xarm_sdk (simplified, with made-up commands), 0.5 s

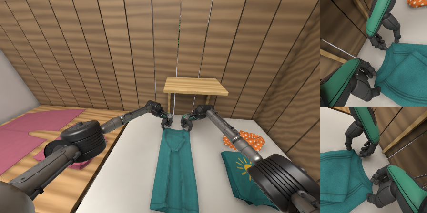R 671 -72 840, -6 -3 -100, 80 59 -7, 30, tips 15 24 124, 21 69 126, 4 69 125, -13 70 122, -28 72 109. L 669 62 839, -6 5 -100, -81 59 8, 30, tips 15 -25 124, 21 -69 125, 4 -69 125, -12 -70 122, -28 -72 110. Base. Camera 135 14 1344, 83 13 -54, 15 -99 -1
right.set_servo_cartesian([671.3, -72.0, 840.5, -176.1, -0.4, 126.3])
right.set_gripper_position(268)
right.move_thumb(15.0, 24.2, 124.2)
right.move_index(20.9, 69.4, 125.9)
right.move_middle(4.2, 69.5, 125.2)
right.move_ring(-12.6, 70.0, 121.5)
right.move_little(-28.0, 72.5, 109.4)
left.set_servo_cartesian([669.0, 61.6, 839.4, 175.5, 0.2, -126.0])
left.set_gripper_position(263)
left.move_thumb(15.2, -24.6, 124.0)
left.move_index(21.0, -69.4, 125.1)
left.move_middle(4.5, -69.4, 125.1)
left.move_ring(-12.4, -70.2, 121.9)
left.move_little(-27.6, -71.7, 109.6)
base.move(0.0, 0.0, 0.0)

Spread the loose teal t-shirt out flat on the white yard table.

right.set_servo_cartesian([671.1, -73.6, 819.1, -176.1, -0.4, 126.3])
right.move_thumb(15.3, 24.7, 124.7)
right.move_index(20.8, 69.5, 125.9)
right.move_middle(4.2, 69.4, 125.2)
right.move_ring(-12.7, 70.0, 121.6)
right.move_little(-27.9, 72.8, 109.3)
left.set_servo_cartesian([669.2, 60.9, 818.5, 175.5, 0.2, -126.0])
left.set_gripper_position(261)
left.move_thumb(15.4, -24.4, 124.0)
left.move_index(20.9, -68.8, 125.1)
left.move_ring(-12.4, -70.1, 121.9)
left.move_little(-27.5, -71.5, 109.6)
